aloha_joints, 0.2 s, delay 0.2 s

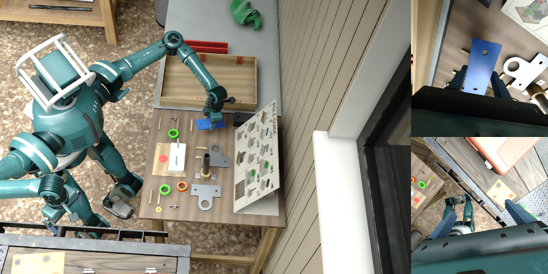R joints -5 127 33 102 -47 103 -150, 342 -337 411, 0 0 -100, 0 -100 0, 110. L joints 105 73 -119 93 -81 80 -117, 420 435 85, -10 -5 -99, 71 -70 -3, 53. Torso joints 391. Base. Camera 1015 -642 1871, -27 47 -84, 84 54 4
[1.838, 1.270, -2.073, 1.622, -1.420, 1.396, -2.041, 0.48, -0.092, 2.213, 0.582, 1.783, -0.827, 1.800, -2.613, 1.00, 0.391, 0.000, 0.000, 0.000]

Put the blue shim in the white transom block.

[2.003, 1.240, -2.064, 1.952, -1.417, 1.464, -1.015, 0.37, -0.093, 2.214, 0.583, 1.782, -0.826, 1.801, -2.614, 1.00, 0.390, 0.000, 0.000, 0.000]
